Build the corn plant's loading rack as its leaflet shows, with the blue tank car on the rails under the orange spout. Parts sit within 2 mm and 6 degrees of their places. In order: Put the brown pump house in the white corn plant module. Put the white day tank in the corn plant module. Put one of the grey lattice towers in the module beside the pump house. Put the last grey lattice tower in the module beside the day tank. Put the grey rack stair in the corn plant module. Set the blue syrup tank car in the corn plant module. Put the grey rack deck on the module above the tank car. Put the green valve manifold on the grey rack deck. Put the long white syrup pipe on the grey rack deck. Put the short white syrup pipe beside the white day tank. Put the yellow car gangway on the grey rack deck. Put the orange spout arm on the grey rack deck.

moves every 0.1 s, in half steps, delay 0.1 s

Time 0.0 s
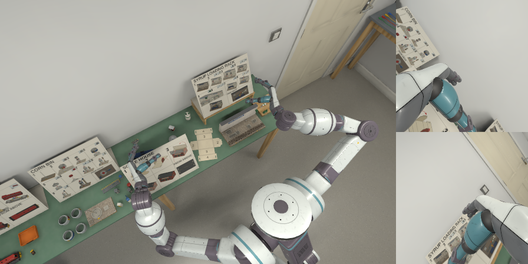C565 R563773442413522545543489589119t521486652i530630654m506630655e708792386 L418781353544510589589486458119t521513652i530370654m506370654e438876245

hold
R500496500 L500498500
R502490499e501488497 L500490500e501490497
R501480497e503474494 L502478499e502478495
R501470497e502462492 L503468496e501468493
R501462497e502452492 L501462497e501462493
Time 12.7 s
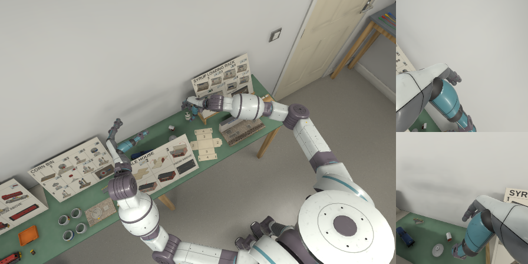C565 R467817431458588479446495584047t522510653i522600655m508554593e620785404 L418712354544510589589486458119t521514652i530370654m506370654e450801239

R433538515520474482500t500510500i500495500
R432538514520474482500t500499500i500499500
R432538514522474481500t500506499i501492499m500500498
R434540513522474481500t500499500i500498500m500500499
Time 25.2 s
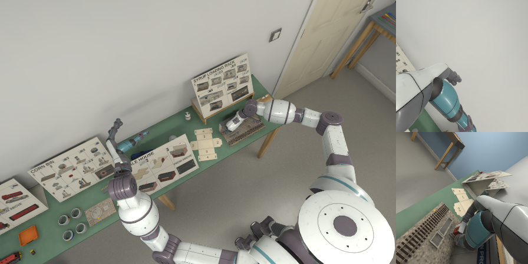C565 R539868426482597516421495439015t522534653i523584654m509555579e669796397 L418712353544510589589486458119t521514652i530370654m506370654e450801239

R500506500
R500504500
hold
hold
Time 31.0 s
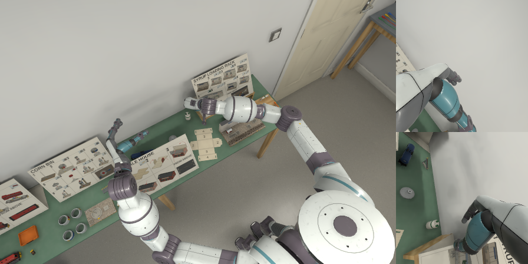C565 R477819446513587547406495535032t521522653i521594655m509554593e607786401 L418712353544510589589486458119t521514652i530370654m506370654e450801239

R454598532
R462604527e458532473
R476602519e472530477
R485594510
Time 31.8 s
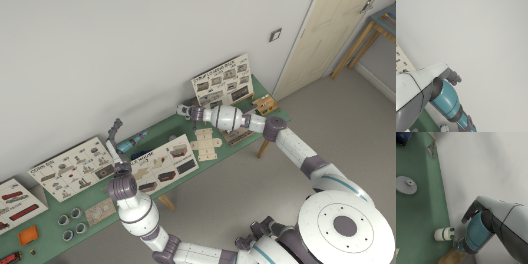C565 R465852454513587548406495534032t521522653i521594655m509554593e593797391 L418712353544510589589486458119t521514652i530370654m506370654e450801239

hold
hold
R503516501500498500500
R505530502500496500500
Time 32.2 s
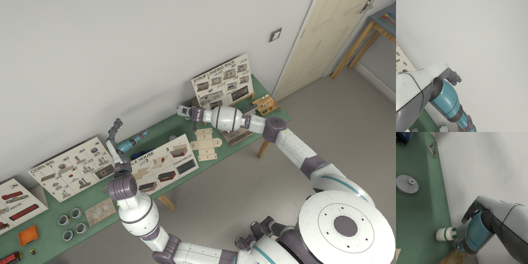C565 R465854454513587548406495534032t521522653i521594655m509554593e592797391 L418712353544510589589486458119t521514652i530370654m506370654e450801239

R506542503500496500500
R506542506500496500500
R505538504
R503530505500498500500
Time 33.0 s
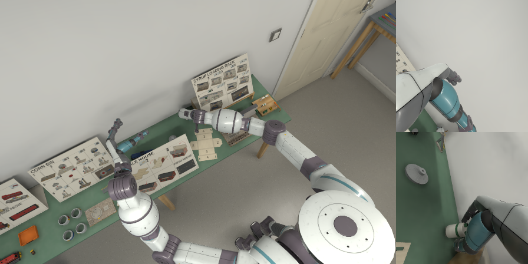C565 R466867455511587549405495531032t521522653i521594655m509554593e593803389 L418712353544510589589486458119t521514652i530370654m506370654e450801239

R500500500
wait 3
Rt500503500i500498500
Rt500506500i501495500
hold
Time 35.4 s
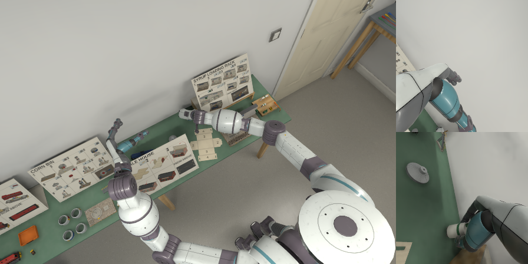C565 R466867455511587549405495531017t521531653i523584654m509554582e593802389 L418712353544510589589486458119t521514652i530370654m506370654e450801239

R502460499m500501498
R504454495
R507438487
R508420482m500502499
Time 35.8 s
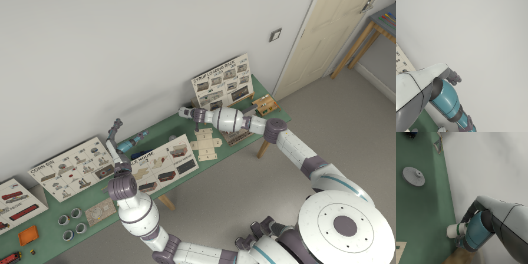C565 R467858455511587549405495531018t521531653i523584654m509554579e595799392 L418712353544510589589486458119t521514652i530370654m506370654e450801239

R513404477
R514396475e523458526
R515390474e521452527
R516390475
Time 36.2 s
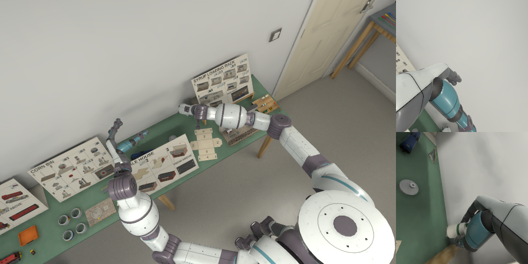C565 R469839450511586549405494530018t521531653i523584654m509556579e601791397 L418712353544510589589486457119t521514652i530370654m506370654e450801239

R523394474
R532398476
R558414480499498498500
R583438485e580476527
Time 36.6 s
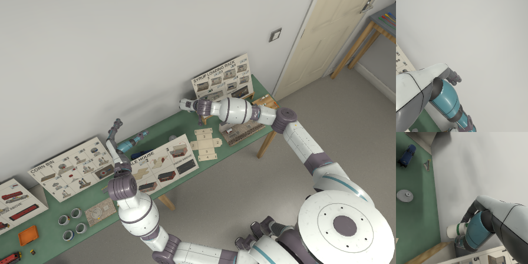C565 R474817445510587549405494530018t521531653i523584654m509556579e608785401 L418712353544510589589486457119t521514652i530370654m506370654e450801239

R605468493497498499500e602486525
R614490500497496499500
R617502503
R615506502499496498500
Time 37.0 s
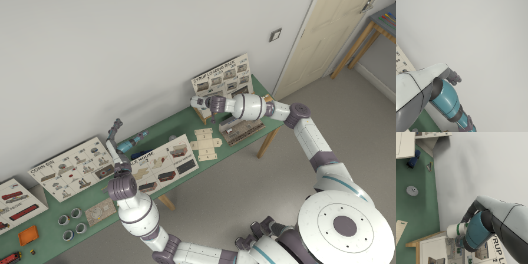C565 R492811444509587549404494528018t521531653i523584654m509556579e624783405 L418712353544510589589486457119t521514652i530370654m506370654e450801239

R614508500499496498500
R615506502497496499500
R616508501497496499500e621484492
R617506503
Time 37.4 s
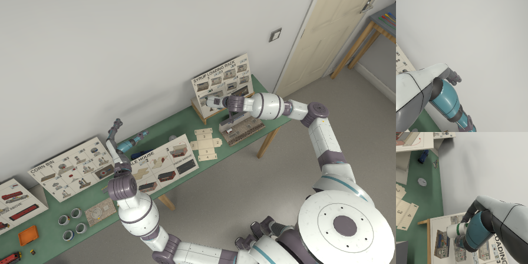C565 R518812444507587549403494525018t521531653i523584654m509556579e654783405 L418712353544510589589486458119t521514652i530370654m506370654e450801239

R617506503499496498500
R615506502
R615508502497496499500
R614512500497496499500
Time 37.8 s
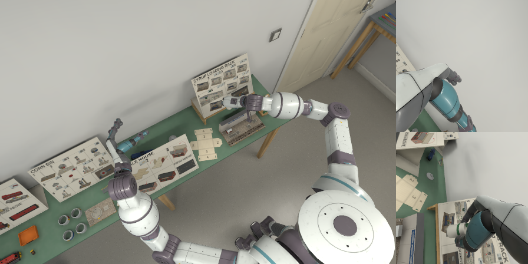C565 R539813445507586550403495522018t521531653i523584654m509556579e673780402 L418712353544510589589486457119t521514652i530370654m506370654e450801239

R613524498498494501500
R605542493498492501500
R591564492497492499500
R576580489497490499500
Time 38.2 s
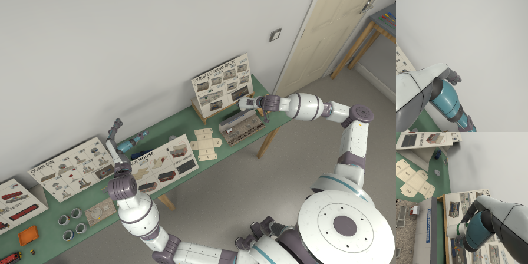C565 R561817444504587550402494518018t521531653i523584654m509556579e696773393 L418712353544510589589486457119t521514652i530370654m506370654e450801239

R562594485498488501500
R555598484500488500500
R552600483498490501500
R551600486498490501500
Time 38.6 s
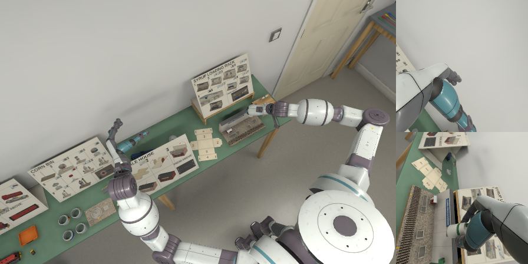C565 R576838441500587550401494510018t521531653i523584654m509556579e711769384 L418712353544510589589486458119t521514652i530370654m506370654e450801239

R545592503498492501500
R535582522500494500500
R522560533e495506503
R512540530t502511498
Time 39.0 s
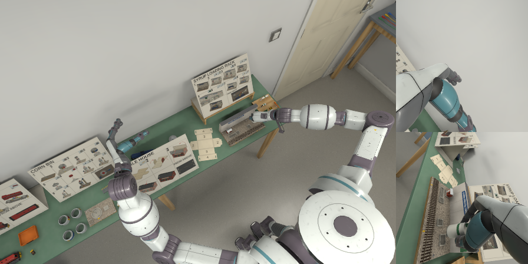C565 R585856443497587549400494505018t521531653i523584654m509556579e713770382 L418712353544510589589486458119t521514652i530370654m506370654e450801239

R503516519
hold
hold
hold
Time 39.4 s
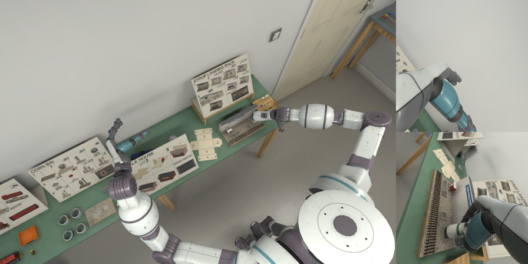C565 R585859446497587549400494505018t522531653i523584654m509556579e712771383 L418713354544510589589486458119t521514652i530370654m506370654e450801239

hold
hold
R499504503501502497500
R498506505500502496500
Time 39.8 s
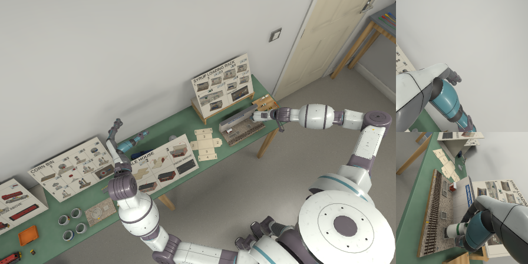C565 R586859446497587549400494505018t522531653i523584654m509556579e712771383 L418712354544510589589486458119t521514652i530370654m506370654e450801239

R498508505
R500506504501502497500
R501506502
hold
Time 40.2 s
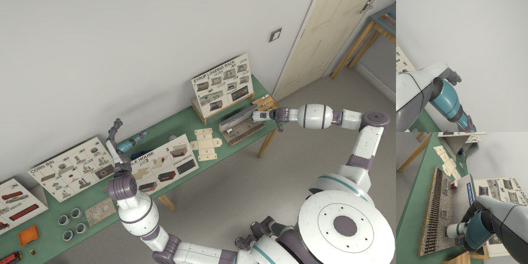C565 R586861447500587549400497506018t522531653i523584654m509556579e711772383 L418712354544510589589486458119t521514652i530370654m506370654e450801239

hold
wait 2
R499500498502498499500
R497502499
R500504500
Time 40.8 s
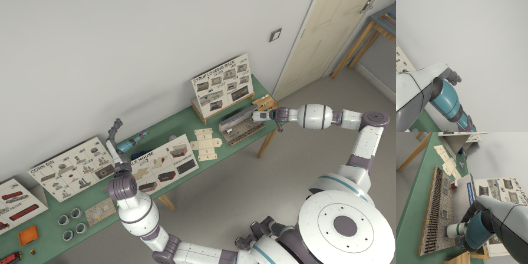C565 R586861447500587550400497505018t522531653i523584654m509556579e711772384 L418712353544510589589486458119t521514652i530370654m506370654e450801239

R500504500
R500504500
R500506500
R500508500
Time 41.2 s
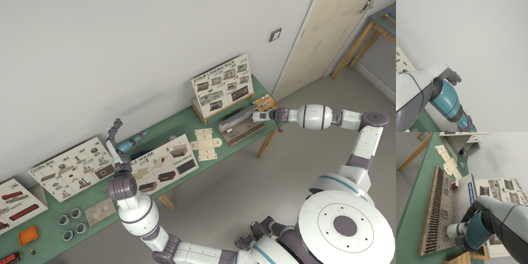C565 R585862447500587550400497505018t522531653i523584654m509556579e710773384 L418712353544510589589486458119t521514652i530370654m506370654e450801239

R500508500
hold
R500502500
hold
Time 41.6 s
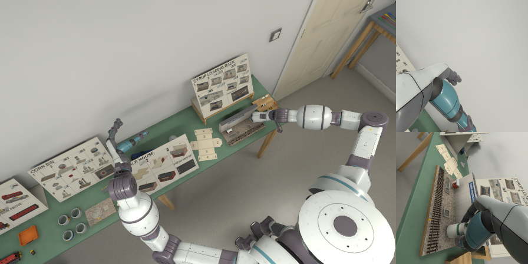C565 R586863447500587550400497505018t522531653i523584654m509556579e710773384 L418712353544510589589486458119t521514652i530370654m506370654e450801239

hold
Rt501505499i501495499
Rt501500500i500499500
Rt500499500i500501500
hold
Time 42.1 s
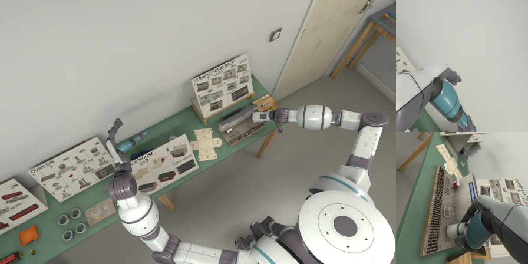C565 R586863447500587550400497505019t522531653i523584654m509556579e710773384 L418712353544510589589486458119t521514652i530370654m506370654e450801239

Rt500499500i500501500
Ri500501500
Rt500496500i499504500
hold
Ri500502500m500500501
Ri500501500m500499506
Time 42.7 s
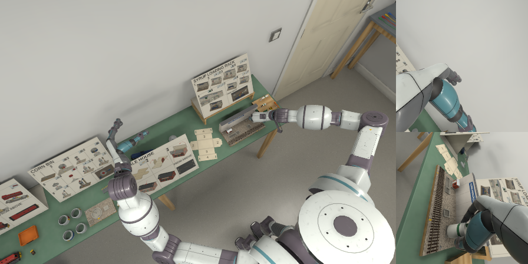C565 R586863447500587550400497505025t522527653i522589654m509556579e710773384 L418712353544510589589486458119t521514652i530370654m506370654e450801239

R499494498m500498509
R500482496i500501500m500498509
R501470493m500500507
R501464490m500500505
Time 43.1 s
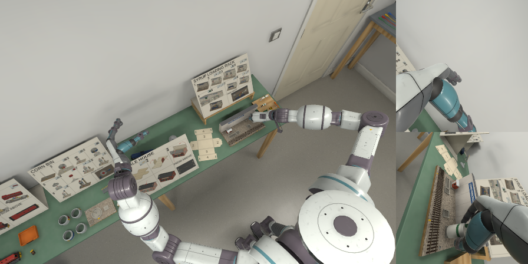C565 R585862447500587550400497505026t522526653i522590654m509554587e710773384 L418712354544510589589486458119t521514652i530370654m506370654e450801239

R502458495m500500504
R503450505
R503450514
R503460519
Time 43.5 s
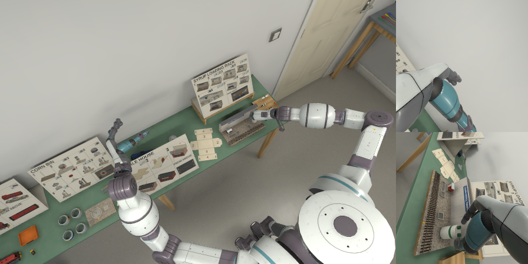C565 R586853446500586550400497505026t522526653i522590654m509554592e713769383 L418712353544510589589486458119t521514652i530370654m506370654e450801239

R501476515
hold
hold
hold
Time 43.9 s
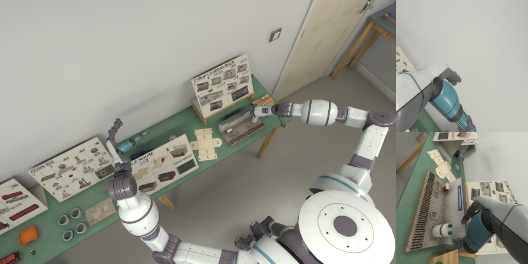C565 R586847449500587550400497505026t522526653i522590654m509554593e713767383 L418712353544510589589486458119t521514652i530370654m506370654e450801239

R500498500
Li499500500m500508500
Li496500500m500532494
Li493500499m501562471
Li493500499m502564445
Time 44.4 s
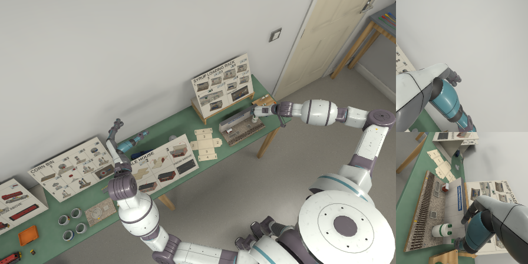C565 R586847449500587550400497505026t522526653i522590654m509554593e713767383 L418712353544510589589486458117t521514652i529371654m506382654e450801239

hold
hold
Lm501503491
Lm501501493
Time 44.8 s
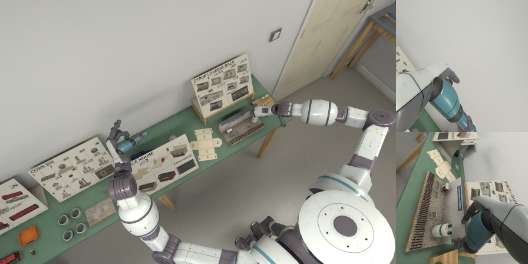C565 R586847449500587550400497505026t522526653i522590654m509554593e713767383 L418712353544510589589486458086t521514652i522371653m508445600e450801239

hold
hold
hold
hold
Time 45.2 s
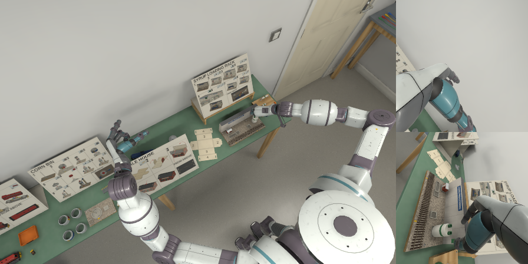C565 R586847449500587550400497505026t522526653i522590654m509554593e713767383 L418712353544510589589486458085t521514652i522371653m509446593e450801239

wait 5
R496494497494500501500 L490516494496496502500t500497501i500510502
R493486495485502501500 L477534487491492505500t500494501i500513502
R485476490476502502500 L463558477485488506500t500491501i500515501
R481470485469502501500 L453572471481484508500t500489500i500512500
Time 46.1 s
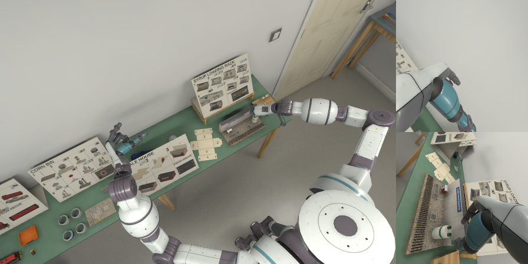C565 R585845447500591542400497507026t522526653i522590654m509554593e712767383 L414719351539516591592486463073t522508653i522384655m509446593e450802234

R477464483464502501500 L444584467477482508500t500489500i500511500
R477464483462502502500 L442588468475480509500t500489500i500510500
R479464482460502501500 L442588468476480511500t500490500i500511500
R480466484460502501500 L444590469476480511500t500489500i500511500
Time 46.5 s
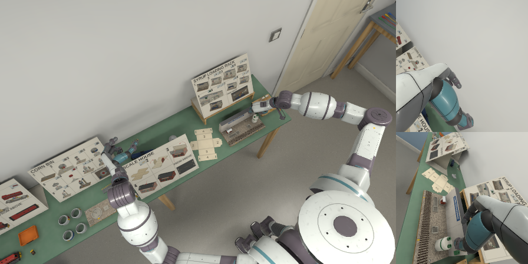C565 R581839443499598521400497509026t522526653i522590654m509554593e709768385 L403735345527531591596486476055t522496653i522396654m509446593e450804225

R477464483461502503500 L444588469476480511500t500489500i500511500
R477466483461502503500 L444590469475480509500t500488500i501511500
R477466483461502503500 L445592470475482509500t500489500i501510500
R477468483460502501500 L448594471477482508500t500490500i500504500
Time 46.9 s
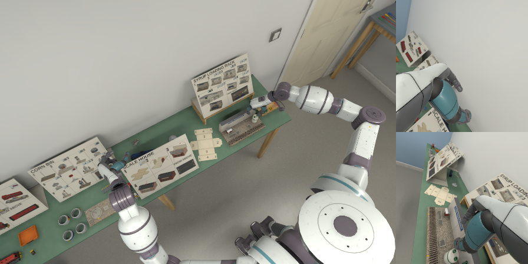C565 R576831438497600493401498511026t522526653i522590654m509554593e704770389 L391754338512547587599490491034t522482653i522409655m509446593e451806215

R477468483461502503500e467508520 L450598475478484505500t500490500i500504500
R477468483461502503500e467506518 L453598475481484503500t500502500i500501500e508510468
R479468482461502503500 L456600478483486502500t500496499i501508499m500500498
R479468482461502503500 L457598475483486502500t499500500i500501500m500499500
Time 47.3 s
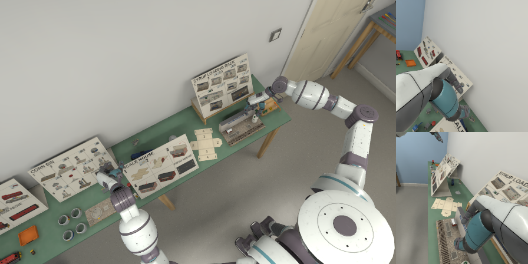C565 R571824433495594466401499513026t522526653i522590654m509554593e697772393 L381774333502559581600493503025t522475653i523414655m509446593e453808209

R479472482461502503500 L458604477482488501500t500495500
R478472480462502505500 L459604479484488500500t500496501m500500501
R479470482464502506500 L457602480484488500500t500495499i500504499
R483476484466502505500 L458604477484486500500t501487497i502514497m500500496e508514494
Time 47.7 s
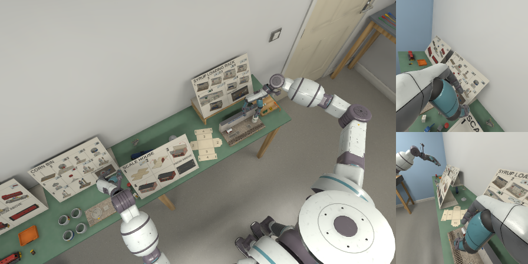C565 R566817427491580440401499515026t522526653i522590654m509554593e690775396 L371798327495569572599494513019t521470653i523416654m509446593e456813205

R486482487474500503500 L458600477484486500500t500499500i500499500m499500500e507512496
R490488490482500501500 L458602477484486500500m500500501e508514502
R494490494491500500500 L457602480484488500500m500500502e509516509
L457604480482488501500e508516511
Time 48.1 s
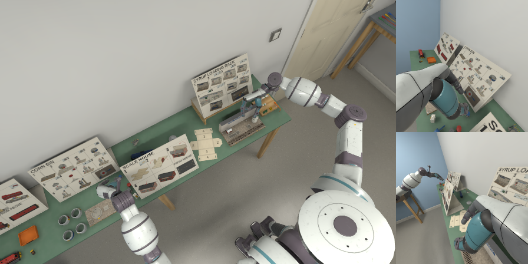C565 R564813425490571430401500515026t522526653i522590654m509554593e687777397 L362820322489577563597495523017t521468653i523416654m509446593e458816205

R500502500498500501500 L459604479483488502500e509516516
L460602481485486501500e509516520
L457600480485486501500
L461602482484488500500
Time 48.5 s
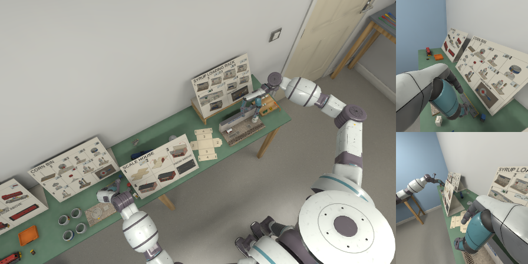C565 R564813425489570430401500515026t522526653i522590654m509554593e687777397 L353841317484583553595498532018t521469653i523415654m509446593e459819209

L482598492487490500500
L505588504492492502500
L520570512496496502500
L523544513
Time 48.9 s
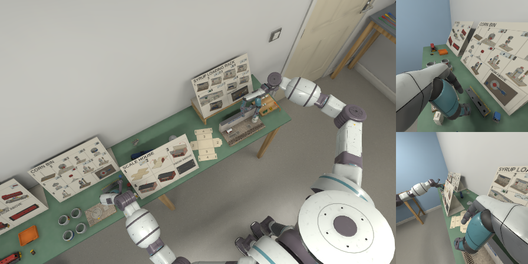C565 R564813425489570430401500515026t522526653i522590654m509554593e687777397 L352859317482587547593500536018t521469653i523415654m509445593e462824213

L514522509e504506500
R500500500
hold
hold
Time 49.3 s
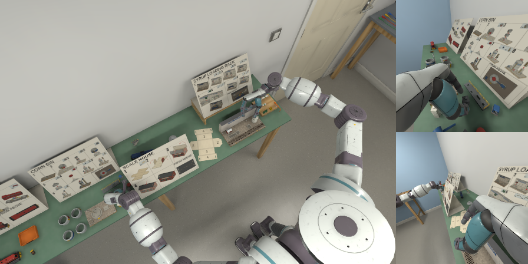C565 R564813425489570430401500515026t522526653i522590654m509554593e687777397 L353862318481587546593501536018t521469653i523415654m509445593e463825213

hold
L505486488
L509472475500498500500
L510466467
L510472472
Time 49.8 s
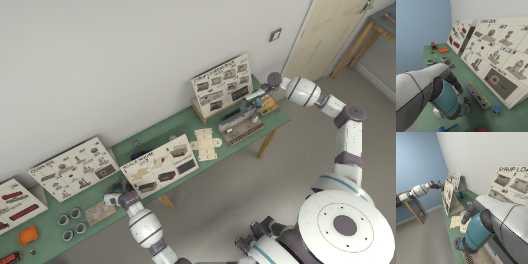C565 R564813425489570430401500515026t522526653i522590654m509554593e687777397 L354859316481587546593501537018t521469653i523415654m509445593e463824211

R500500500 L505484484
hold
hold
hold
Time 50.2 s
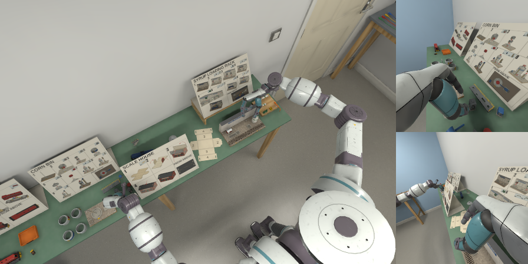C565 R564813424489570430401500515026t522526653i522590654m509554593e687777397 L356856312481587546593501537018t521469653i523415654m509445593e463824206

hold
hold
L496510509500498500500
L491522521
